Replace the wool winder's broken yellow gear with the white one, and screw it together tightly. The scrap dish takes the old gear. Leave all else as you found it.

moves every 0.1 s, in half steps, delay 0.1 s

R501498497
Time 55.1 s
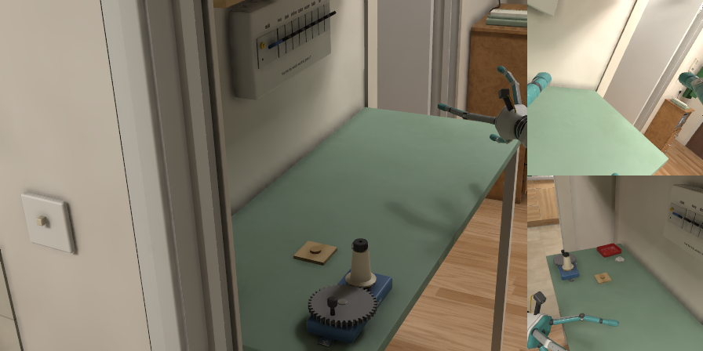C524 R615660689475507597597509524175t500404700i583548700m417548700e724671628

B504500500
B513500500
B526500500
B539500500
B551500500
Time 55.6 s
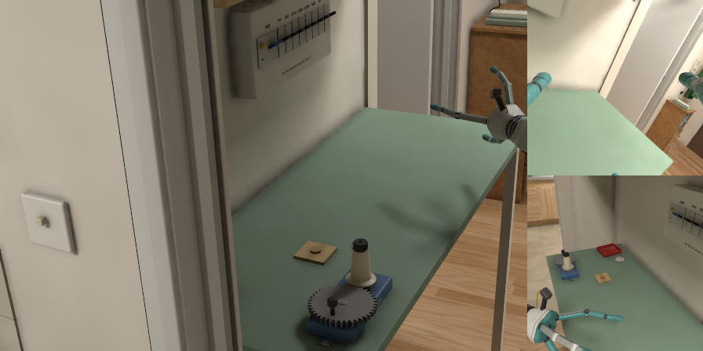C524 R611660689475507597597509524175t500404700i583548700m417548700e718671628

B559500500
B564500500
B566500500
B565500500
B561500500
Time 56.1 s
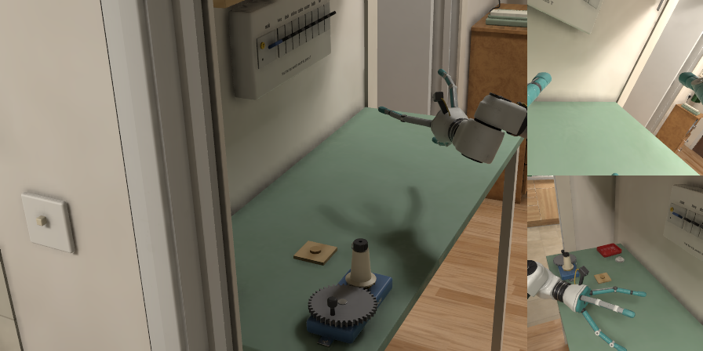C524 R580660689475507597597509524175t500404700i583548700m417548700e688671628

B555500500
B545500500
B533500500
B519500500
hold
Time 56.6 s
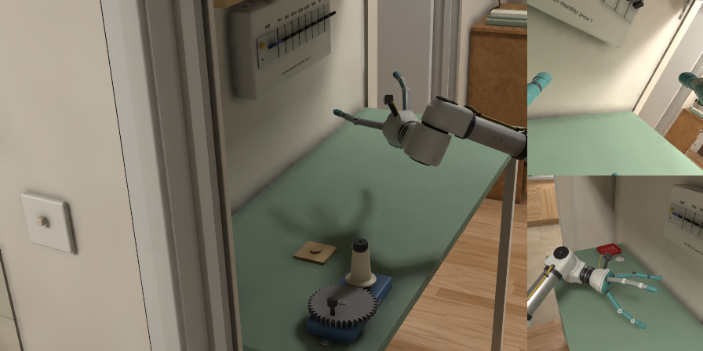C524 R553660690475507597597509524175t500404700i583548700m417548700e663671629

hold
hold
hold
R499498498
hold
